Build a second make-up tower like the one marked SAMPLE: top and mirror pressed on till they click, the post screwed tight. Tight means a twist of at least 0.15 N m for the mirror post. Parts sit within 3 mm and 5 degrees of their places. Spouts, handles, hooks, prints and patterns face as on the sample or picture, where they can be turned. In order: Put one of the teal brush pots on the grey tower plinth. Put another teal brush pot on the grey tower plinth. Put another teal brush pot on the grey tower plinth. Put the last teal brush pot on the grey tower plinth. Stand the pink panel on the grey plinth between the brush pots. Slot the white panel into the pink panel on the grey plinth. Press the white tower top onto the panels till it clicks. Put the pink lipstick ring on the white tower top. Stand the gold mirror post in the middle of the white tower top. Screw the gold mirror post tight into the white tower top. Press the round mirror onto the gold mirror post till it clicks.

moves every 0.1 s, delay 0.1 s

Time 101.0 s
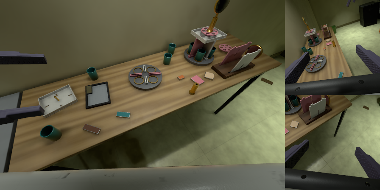C554 R641547297527579555592496461128e559501298 L446548291590527535532514406128e381583214

hold
R500497500 L500497500
R500490500e500491500 L500490500e500490500
R500482500e500482500 L500482500e501482499
R500478500e500478500 L500478500e500478500
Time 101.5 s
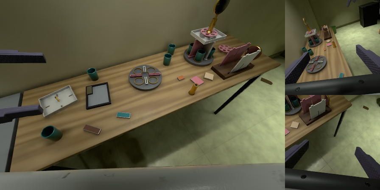C554 R641546297527579555592496461128e559503298 L446547291590527535532514406128e381584215

R500479500e500479500 L500479500e500479500
R500482500e500480500 L500482500e502481498
R500490500e500487500 L500490500e502488498
hold
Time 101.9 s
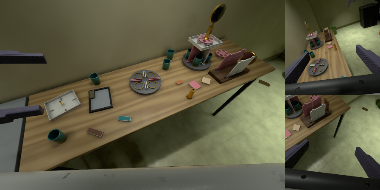C554 R641547297527579555592496461128e559502298 L446548291590527535532514406128e381584215

R500500500
L500499500
hold
hold
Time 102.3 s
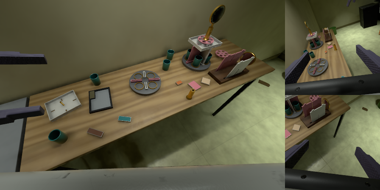C554 R641547297527579555592496461128e559501298 L446548291590527535532514406128e382583214

R502499500498501499500
R505499499495501499500
R510499498491502498500
R514498497487504497500
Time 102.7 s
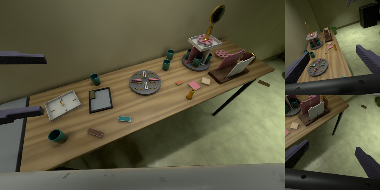C554 R642547297528581551592493460128e558502298 L446548291590527535532514406128e382583214

R514498497484505496500
R514498497483505495500
R513498497483505495500
R511499496483505494500
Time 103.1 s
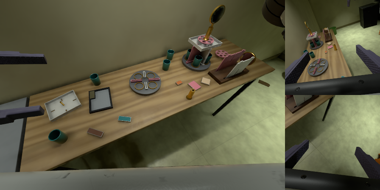C554 R649546295537589527587477458128e557509301 L446548291590527535532514406128e382583214

R510499496483505494500
R509498497483505494500
R509499497484505493500
R508499497484505493500
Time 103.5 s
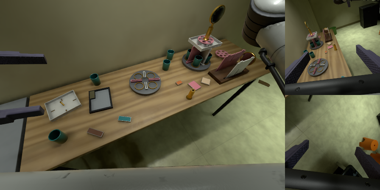C554 R653545294547589500581458460128e556519304 L446548291590527535532514406128e381583214

R506499497484505493500
R505499497484505493500
R504499498484504493500
R504498498483504493500
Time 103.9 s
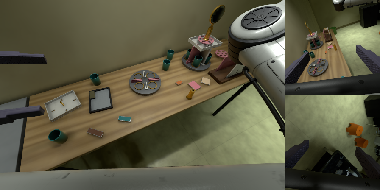C554 R656545293555580475572440466128e555530305 L446548291590527535532514406128e381583214

R503498498483504492500
R503498498484504492500
R502498498484504491500
R501498498484503491500
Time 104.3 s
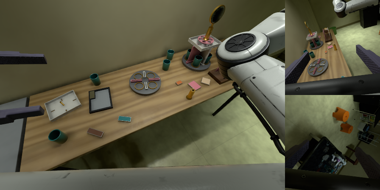C554 R657544292562563453562424480128e556541305 L446548291590527535532514406128e381583214

R500497499484503492500
R499496500484503492500
R499497500485503491500
R499497500485502491500
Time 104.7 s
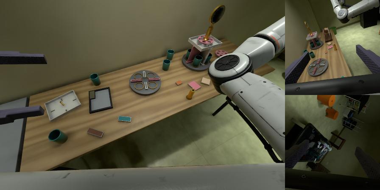C554 R657542292566541437550414497128e556553303 L446548291590527535532514406128e381583214

R498497501484502491500
R497496502484502491500
R496496503484502490500
R495496503484502490500
